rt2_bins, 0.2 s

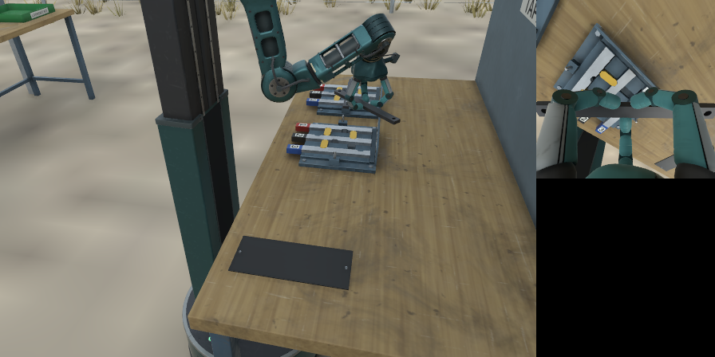R 339 169 138, 3 3 -100, 33 -94 -2, 23, tips 0 -17 132, 14 8 133, -23 13 136. Base. Camera 457 -950 651, -30 77 -56, 94 33 -4

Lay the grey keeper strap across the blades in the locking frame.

0 108 124 119 123 133 73 240 128 128 128 128 128 128 128 128 128 128 128 128
